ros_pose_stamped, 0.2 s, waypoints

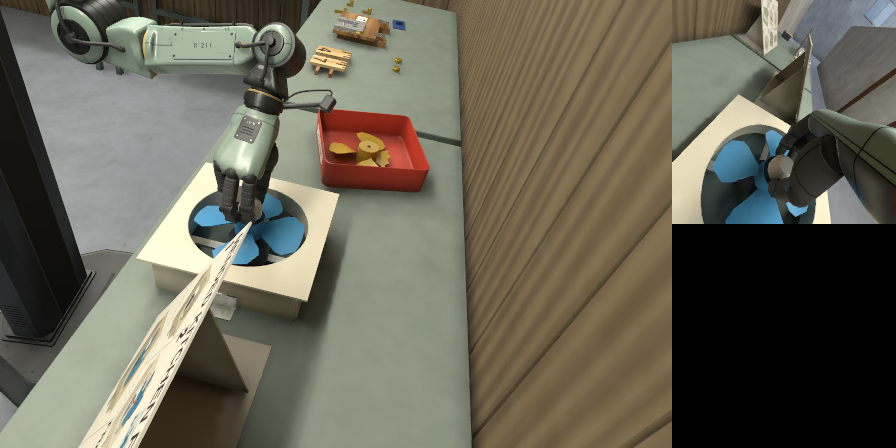R 496 -209 124, 0 0 -100, -29 -96 0, 35, tips 20 28 149, 31 81 150, 7 82 149, -14 52 67. Camera 596 -814 657, 6 74 -67, 99 5 15
pose: {position: {x: 0.4957, y: -0.2095, z: 0.1241}, orientation: {x: -0.989, y: 0.148, z: 0.002, w: 0.001}}
gripper: {position: 0.0352}
thumb: {thumb_x: 0.0197, thumb_y: 0.0276, thumb_z: 0.1487}
index: {index_x: 0.0313, index_y: 0.0813, index_z: 0.1497}
middle: {middle_x: 0.0073, middle_y: 0.0825, middle_z: 0.1492}
ring: {ring_x: -0.0142, ring_y: 0.0519, ring_z: 0.0673}

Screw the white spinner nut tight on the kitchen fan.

pose: {position: {x: 0.4946, y: -0.2090, z: 0.1238}, orientation: {x: -1.000, y: -0.030, z: 0.002, w: 0.001}}
gripper: {position: 0.0440}
thumb: {thumb_x: 0.0187, thumb_y: 0.0226, thumb_z: 0.1488}
index: {index_x: 0.0312, index_y: 0.0892, index_z: 0.1496}
middle: {middle_x: 0.0074, middle_y: 0.0885, middle_z: 0.1492}
ring: {ring_x: -0.0143, ring_y: 0.0499, ring_z: 0.0703}
